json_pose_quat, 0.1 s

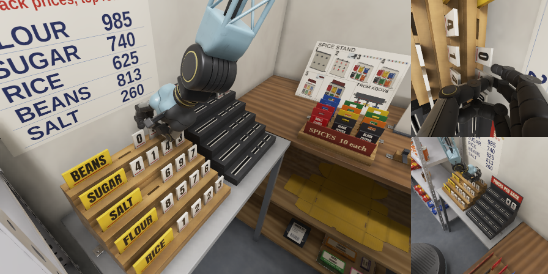R 773 -231 1002, 62 -17 -77, 73 -22 64, 0, tips 0 7 165, 30 33 178, 0 29 179, -30 -25 119. Camera 456 196 1364, 29 -74 -61, -93 -37 1
{"arm": {"position": [0.773, -0.231, 1.002], "rotation": [0.271, 0.753, 0.562, 0.209], "gripper": 0.000, "thumb": [0.000, 0.007, 0.165], "index": [0.030, 0.033, 0.178], "middle": [0.000, 0.029, 0.179], "ring": [-0.030, -0.025, 0.119]}}

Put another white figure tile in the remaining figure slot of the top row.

{"arm": {"position": [0.764, -0.233, 1.032], "index": [0.030, 0.032, 0.178], "middle": [0.000, 0.025, 0.178]}}
